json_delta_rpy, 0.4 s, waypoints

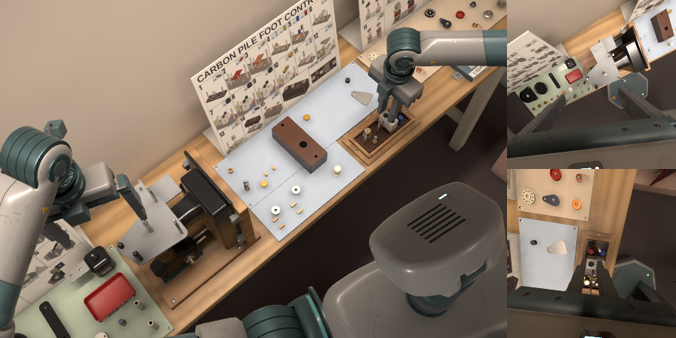R 560 -233 56, 0 0 -100, -94 -34 0, 25. L 361 451 400, 0 0 -100, 0 -100 0, 128. Base. Camera -54 238 1260, 44 -7 -90, -33 -94 -9

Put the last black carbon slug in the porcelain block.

{"right": {"position": {"x": 0.8, "y": 0.6, "z": 6.4}, "rotation": {"roll": 0.0, "pitch": 0.1, "yaw": 0.5}}, "left": {"position": {"x": 0.0, "y": -0.2, "z": 0.1}, "rotation": {"roll": 0.0, "pitch": -0.1, "yaw": 0.0}}, "base": {"forward": -0.1, "left": 0.0, "turn_left": 0.0}}
